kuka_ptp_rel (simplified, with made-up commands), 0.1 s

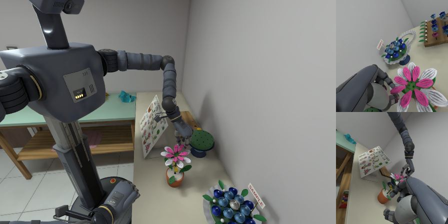R joints 78 61 -113 96 -19 44 71, 441 -181 251, 0 42 -91, 0 91 42, 18, tips 15 24 124, 15 70 125, 6 44 74, -10 40 66, -22 39 59. L joints 85 45 -111 110 37 -49 71, 541 142 255, 4 1 -100, -95 32 -3, 5, tips 16 -32 124, 16 -61 126, 6 -44 71, -10 -40 63, -21 -39 57. Torso joints 876. Base. Camera 664 -408 802, -30 79 -53, 92 38 5

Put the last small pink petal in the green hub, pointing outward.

R: PTP_REL {A1 -0.05, A2 -0.02, A3 0.01, A4 -0.02, A5 0.01, A6 -0.02, A7 -0.04}
R: GRIP(17.5)
L: PTP_REL {A1 -0.24, A2 -0.13, A3 -0.19, A4 -0.30, A5 -0.37, A6 0.27, A7 0.23}
L: GRIP(0.0)
